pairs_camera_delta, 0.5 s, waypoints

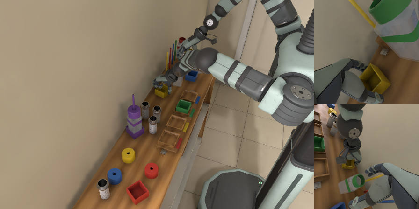R 153 -236 1294, -2 73 68, -99 8 -12, 74, tips 13 -4 104, 20 82 105, 5 83 105, -8 34 55. L 29 -79 1329, -4 73 68, 80 43 -42, 69, tips 13 1 104, 20 -80 106, 5 -80 105, -8 -34 56. Base. Camera 875, 2 -73 -68

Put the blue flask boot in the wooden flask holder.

R: position x=+26 y=-8 z=+41 rotation rx=-0.1 ry=+10.0 rz=+9.8 grip=+1 thumb thumb_x=+0 thumb_y=+0 thumb_z=+0 index index_x=+0 index_y=+0 index_z=+0 middle middle_x=+0 middle_y=+1 middle_z=+0 ring ring_x=+0 ring_y=+0 ring_z=-1 | L: position x=+0 y=+0 z=+0 grip=-15 thumb thumb_x=+0 thumb_y=-10 thumb_z=+0 index index_x=+0 index_y=+5 index_z=+0 middle middle_x=+0 middle_y=+8 middle_z=+0 ring ring_x=+0 ring_y=+1 ring_z=+0 | base forward=+0 left=+1 turn_left=+0.0
